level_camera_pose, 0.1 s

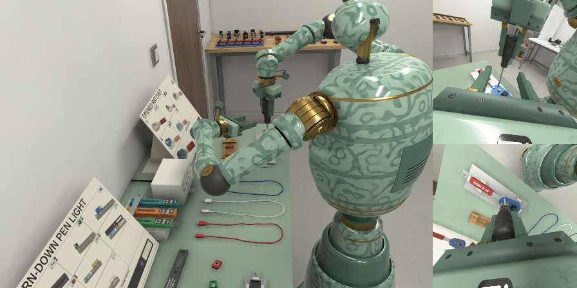R 149 688 1354, 0 100 -1, 62 0 -78, 29. L 68 694 1296, 79 17 59, 60 -1 -80, 56. Base. Camera 875, -4 52 85, 100 8 0
R537672588500600499562500422029 L517673574579517559560499420056 B500500500

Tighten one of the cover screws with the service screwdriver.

R537671588500600499575500434000
